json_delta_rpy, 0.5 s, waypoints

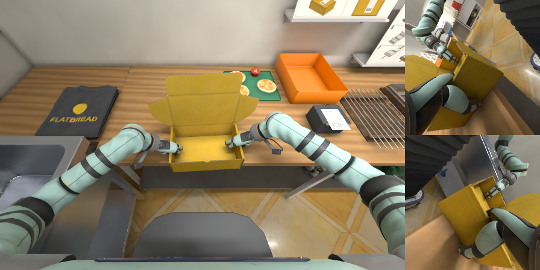R 438 -142 849, 25 3 -97, -10 99 0, 41, tips 12 13 104, 18 66 105, 4 66 105. L 411 120 841, 26 2 -97, -10 99 0, 6, tips 12 -34 104, 18 -51 105, 3 -52 104. Base. Head 0 52. Camera 99 -1 1426, 57 0 -82, 0 -100 0

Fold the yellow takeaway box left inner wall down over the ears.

{"right": {"position": {"x": -0.1, "y": 0.4, "z": -0.1}, "rotation": {"roll": 0.0, "pitch": -0.3, "yaw": 0.0}, "grip": 0.38, "thumb": {"thumb_x": 0.0, "thumb_y": 4.0, "thumb_z": 0.0}, "index": {"index_x": 0.0, "index_y": -5.0, "index_z": 0.0}, "middle": {"middle_x": 0.0, "middle_y": -6.2, "middle_z": 0.0}}, "left": {"position": {"x": -0.1, "y": 0.5, "z": -1.9}, "rotation": {"roll": -0.1, "pitch": -0.2, "yaw": -0.1}, "grip": 0.00, "thumb": {"thumb_x": 2.0, "thumb_y": -16.0, "thumb_z": -7.0}, "index": {"index_x": -0.9, "index_y": 10.0, "index_z": -4.0}, "middle": {"middle_x": 0.0, "middle_y": 5.0, "middle_z": -2.0}}}
